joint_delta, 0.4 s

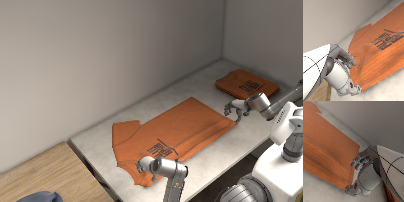R joints 75 90 -97 144 21 -59 98, 543 -293 63, 19 0 -98, 98 1 19, 54, tips 13 16 134, 25 86 135, 6 86 135, -11 86 132. L joints 19 41 -10 143 26 -102 42, 537 303 65, 18 0 -98, -98 0 -18, 54, tips 13 -16 134, 25 -86 135, 7 -86 135, -11 -86 131. Torso joints 575. Base. Camera -275 799 1195, 66 -45 -60, -61 -79 -8

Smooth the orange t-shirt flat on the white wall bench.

R601466520421725517384501t500500499m500499500r500500500 L620562471411623480547499t500500500i500499500m500499500r500499500 B500500500
